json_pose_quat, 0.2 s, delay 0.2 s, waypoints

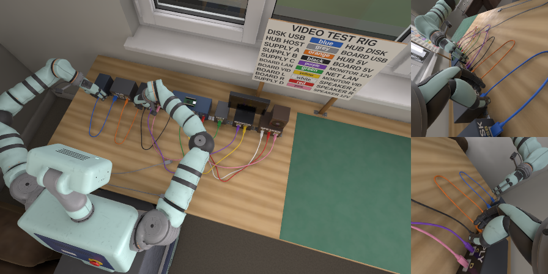R 610 42 842, 7 0 -100, -2 100 0, 21, tips 13 23 104, 20 56 105, 5 56 105. L 602 264 850, 6 0 -100, 0 100 0, 20, tips 13 -23 104, 20 -56 105, 5 -56 105. Base. Camera 171 -383 1792, 36 11 -93, 27 -96 -1
{"right": {"position": [0.610, 0.042, 0.842], "rotation": [0.035, -0.010, 0.999, 0.000], "gripper": 0.021, "thumb": [0.013, 0.023, 0.104], "index": [0.020, 0.056, 0.105], "middle": [0.005, 0.056, 0.105]}, "left": {"position": [0.602, 0.264, 0.850], "rotation": [0.030, -0.001, 1.000, -0.002], "gripper": 0.020, "thumb": [0.013, -0.023, 0.104], "index": [0.020, -0.056, 0.105], "middle": [0.005, -0.056, 0.105]}, "base": [0.000, 0.000, 0.000]}

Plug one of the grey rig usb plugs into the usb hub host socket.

{"right": {"position": [0.603, 0.047, 0.849], "rotation": [0.033, -0.005, 0.999, 0.000], "thumb": [0.012, 0.022, 0.104], "middle": [0.005, 0.057, 0.105]}, "left": {"position": [0.603, 0.263, 0.849], "rotation": [0.028, 0.000, 1.000, -0.002], "gripper": 0.021, "thumb": [0.013, -0.024, 0.105], "index": [0.020, -0.055, 0.105]}, "base": [0.000, 0.001, 0.000]}
